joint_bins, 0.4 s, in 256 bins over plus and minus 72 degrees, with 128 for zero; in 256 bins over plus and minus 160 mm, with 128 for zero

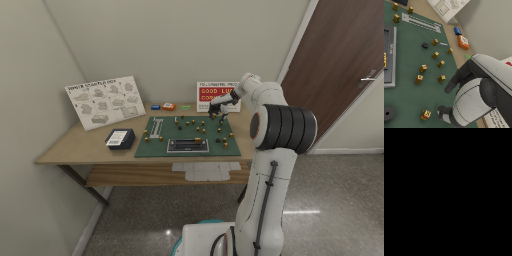R joints 15 23 79 15 77 -100, 694 -38 98, 0 -1 -100, 63 78 -1, 18, tips 21 39 176, 23 95 178, 8 62 105, -14 57 94, -30 56 85. Torso joints 313. Base. Head -3 40. Camera 27 152 590, 77 -3 -64, -4 -100 0

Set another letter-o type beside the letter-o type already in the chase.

134 158 85 115 168 93 34 128 128 128 128 128 128 128 128 128 128 128 128 128 128 128 128 128 128 128 128 128
